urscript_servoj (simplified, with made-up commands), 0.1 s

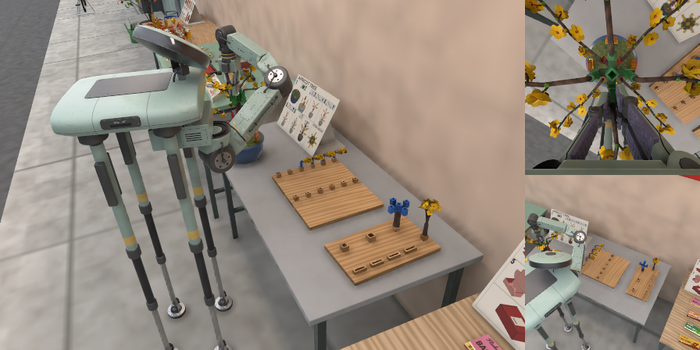R joints -27 119 -70 91 -57 108 69, 298 445 364, 0 -3 -100, 87 -50 1, 11. Torso joints 601. Base. Camera 372 -1325 1070, 1 83 -56, 99 -7 -8
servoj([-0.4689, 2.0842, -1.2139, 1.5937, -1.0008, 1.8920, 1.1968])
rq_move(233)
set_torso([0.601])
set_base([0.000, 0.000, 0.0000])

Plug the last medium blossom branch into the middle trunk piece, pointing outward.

servoj([-0.4670, 2.0798, -1.2170, 1.6018, -1.0029, 1.8857, 1.1989])
rq_move(255)
set_base([0.000, 0.000, -0.0002])
